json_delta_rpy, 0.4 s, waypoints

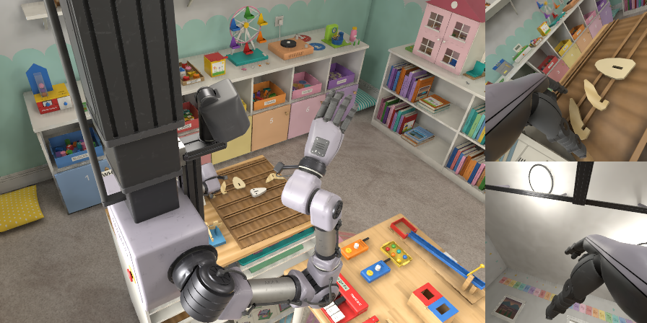R 461 -76 855, 87 49 4, -3 -3 100, 96, tips 15 -12 123, 26 105 124, 5 106 125, -16 106 122, -40 102 103. L 440 612 47, 1 1 -100, -42 -91 -1, 71, tips 15 12 123, 26 -104 125, 5 -44 74, -11 -40 66, -27 -38 59. Base. Camera -152 -683 1388, 39 66 -64, 87 -50 2

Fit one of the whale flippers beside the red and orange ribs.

{"right": {"position": {"x": 0.0, "y": -0.1, "z": 0.2}, "thumb": {"thumb_x": 0.0, "thumb_y": 0.1, "thumb_z": 0.0}, "index": {"index_x": 0.0, "index_y": -0.1, "index_z": 0.0}, "ring": {"ring_x": 0.0, "ring_y": -0.1, "ring_z": 0.0}}, "left": {"position": {"x": -0.7, "y": -0.4, "z": -21.7}, "rotation": {"roll": 0.0, "pitch": 0.7, "yaw": 0.0}, "thumb": {"thumb_x": 0.2, "thumb_y": -0.3, "thumb_z": -0.1}, "index": {"index_x": 0.3, "index_y": -1.0, "index_z": -0.4}, "middle": {"middle_x": 0.0, "middle_y": 0.0, "middle_z": 0.1}, "ring": {"ring_x": -0.2, "ring_y": -0.5, "ring_z": -0.2}, "little": {"little_x": -0.1, "little_y": -0.2, "little_z": -0.5}}, "base": {"forward": 0.1, "left": 0.0, "turn_left": 0.0}}
